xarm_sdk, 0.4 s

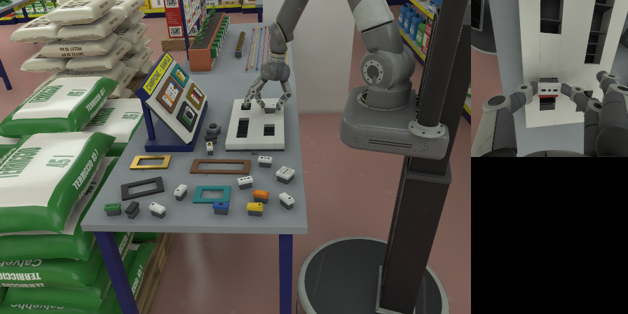R 474 -201 70, 12 14 -98, 96 25 15, 39, tips 0 -32 175, 30 96 176, 0 29 177, -30 96 176. Base. Camera 57 1186 773, 33 -77 -55, -94 -35 -7
arm.set_servo_cartesian([474.3, -200.5, 69.9, 171.2, -6.1, 105.8])
arm.set_gripper_position(215)
arm.move_thumb(0.0, -32.4, 175.4)
arm.move_index(30.3, 95.8, 175.6)
arm.move_middle(0.0, 29.4, 177.4)
arm.move_ring(-30.3, 95.9, 175.6)
base.move(0.0, 0.0, 0.0)

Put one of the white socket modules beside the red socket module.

arm.set_servo_cartesian([475.2, -196.1, 67.1, 173.2, -2.3, 105.7])
arm.set_gripper_position(134)
arm.move_thumb(0.0, -17.5, 171.5)
arm.move_index(30.3, 95.5, 175.8)
arm.move_middle(0.0, 7.2, 170.7)
arm.move_ring(-30.3, 95.5, 175.8)
